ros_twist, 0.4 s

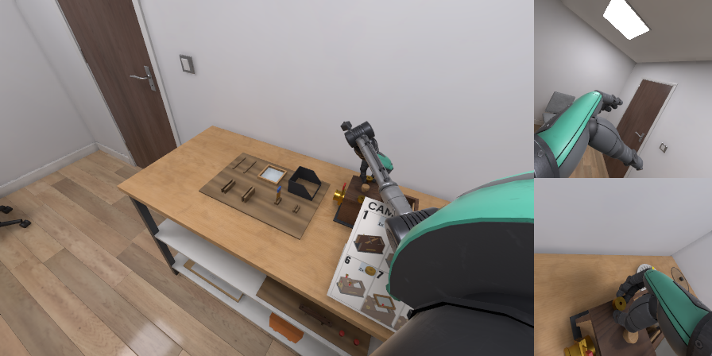R 412 -648 144, -1 0 -100, -29 -96 0, 20, tips 14 28 124, 24 65 125, 6 62 125, -10 42 56, -22 42 51. L 381 460 681, 69 -71 -15, -69 -58 -43, 96, tips 15 12 123, 21 -106 124, 4 -106 125, -13 -107 122, -28 -104 102. Base. Head -30 41. Camera 76 -41 667, 65 -37 -66, -50 -87 0

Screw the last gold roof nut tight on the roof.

right_twist: {linear: {x: 0.001, y: -0.003, z: 0.001}, angular: {x: 0.03, y: 0.00, z: 1.92}}
right_gripper: {position: 0.025}
right_thumb: {thumb_x: 0.001, thumb_y: -0.007, thumb_z: -0.002}
right_index: {index_x: 0.000, index_y: 0.004, index_z: 0.001}
right_middle: {middle_x: 0.000, middle_y: 0.012, middle_z: 0.000}
right_ring: {ring_x: 0.000, ring_y: 0.000, ring_z: 0.004}
right_little: {little_x: 0.001, little_y: -0.002, little_z: 0.002}
left_twist: {linear: {x: 0.000, y: 0.000, z: 0.000}, angular: {x: 0.00, y: 0.00, z: 0.00}}
left_gripper: {position: 0.096}
left_thumb: {thumb_x: 0.000, thumb_y: 0.000, thumb_z: 0.000}
left_index: {index_x: 0.000, index_y: 0.000, index_z: 0.000}
left_middle: {middle_x: 0.000, middle_y: 0.000, middle_z: 0.000}
left_ring: {ring_x: 0.000, ring_y: 0.000, ring_z: 0.000}
left_little: {little_x: 0.000, little_y: 0.000, little_z: 0.000}
cmd_vel: {linear: {x: 0.000, y: 0.000}, angular: {z: 0.000}}
head: {pan: 0.00, tilt: 0.00}
